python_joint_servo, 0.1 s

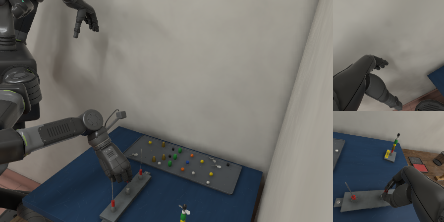R joints 99 121 -104 137 -138 78 -65, 262 -541 88, 32 6 -94, 8 -100 -4, 0, tips 16 36 124, 16 55 126, 7 45 64, -10 42 57, -22 41 52. L joints 161 -11 -92 72 119 -115 105, 298 -95 469, 1 10 -99, -85 -52 -6, 96, tips 15 12 123, 21 -106 124, 4 -106 125, -13 -107 122, -28 -104 102. Torso joints 243. Base. Camera -31 -1173 693, 50 74 -45, 84 -54 6
right.servo_j([1.729, 2.114, -1.811, 2.389, -2.410, 1.357, -1.142])
right.gripper.move(0.000)
right.move_thumb(0.016, 0.036, 0.124)
right.move_index(0.016, 0.055, 0.126)
right.move_middle(0.007, 0.045, 0.064)
right.move_ring(-0.010, 0.042, 0.057)
right.move_little(-0.022, 0.041, 0.052)
left.servo_j([2.804, -0.184, -1.611, 1.258, 2.069, -2.007, 1.825])
left.gripper.move(0.096)
left.move_thumb(0.015, 0.012, 0.123)
left.move_index(0.021, -0.106, 0.124)
left.move_middle(0.004, -0.106, 0.125)
left.move_ring(-0.013, -0.107, 0.122)
left.move_little(-0.028, -0.104, 0.102)
torso.move(0.243)
base.move(0.000, 0.000, 0.000)

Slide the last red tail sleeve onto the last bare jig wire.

right.servo_j([1.717, 2.099, -1.905, 2.372, -2.494, 1.303, -1.081])
right.move_thumb(0.017, 0.042, 0.122)
right.move_index(0.017, 0.048, 0.123)
right.move_middle(0.007, 0.044, 0.065)
right.move_ring(-0.010, 0.043, 0.057)
right.move_little(-0.021, 0.041, 0.053)
left.servo_j([2.808, -0.185, -1.609, 1.254, 2.070, -2.010, 1.822])
torso.move(0.241)
